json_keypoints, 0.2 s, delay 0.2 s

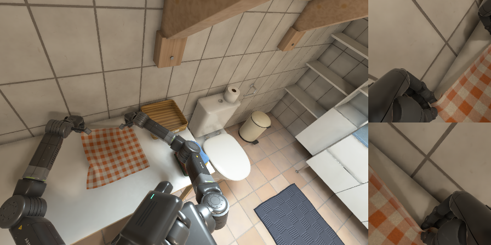R 706 -146 24, 9 1 -100, 99 10 9, 0, tips 15 41 124, 21 54 126, 4 48 125, -13 47 122, -27 49 110. L 694 116 114, 10 -2 -99, -88 47 -10, 0, tips 14 -43 124, 21 -56 126, 4 -52 125, -13 -48 122, -27 -50 109. Base. Camera 33 90 994, 45 -47 -76, -48 -84 23
{"right": {"points": [695.0, -147.2, 144.0, 695.7, -147.4, 23.6, 715.5, -145.4, 25.3], "thumb": [15.1, 40.7, 123.9], "index": [20.7, 53.9, 126.2], "middle": [4.2, 48.4, 124.8], "ring": [-12.6, 46.8, 121.9], "little": [-27.3, 49.3, 109.5]}, "left": {"points": [682.3, 118.9, 233.3, 685.3, 120.9, 113.0, 702.8, 111.4, 114.9], "thumb": [14.2, -43.0, 123.6], "index": [21.3, -56.2, 125.8], "middle": [4.3, -51.5, 124.9], "ring": [-12.8, -47.8, 121.8], "little": [-27.3, -50.4, 109.4]}, "base": [0.0, 0.0, 0.000]}

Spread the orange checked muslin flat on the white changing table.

{"right": {"points": [695.1, -147.1, 144.0, 695.7, -147.4, 23.6, 715.6, -145.3, 25.3], "thumb": [16.3, 53.3, 119.2], "index": [20.3, 45.3, 122.8], "middle": [4.5, 45.3, 123.7], "ring": [-12.7, 47.5, 122.0], "little": [-27.2, 49.3, 109.5]}, "left": {"points": [682.1, 118.3, 236.0, 684.8, 120.4, 115.6, 702.7, 110.7, 117.6], "thumb": [15.2, -46.0, 122.6], "index": [20.7, -50.8, 123.9], "middle": [4.7, -51.0, 124.3], "ring": [-12.8, -48.8, 121.8], "little": [-27.2, -50.4, 109.4]}, "base": [0.1, 0.0, 0.000]}
